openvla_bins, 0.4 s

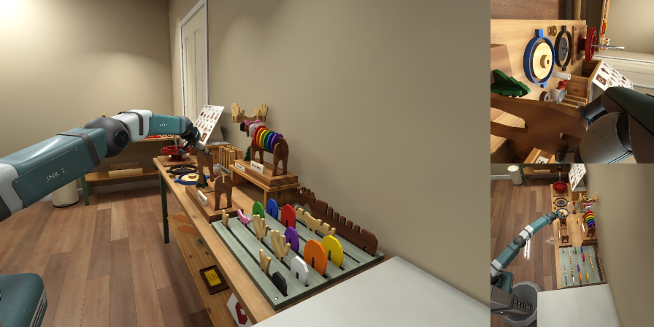R -173 -47 1106, 65 53 54, -51 -22 83, 4, tips 15 36 125, 24 55 125, 6 55 126. Base. Camera 1254, 3 -96 -26

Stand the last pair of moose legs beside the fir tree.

128 133 129 128 128 128 0 128 128 128 128 128 128 128 128 128 128 128 128
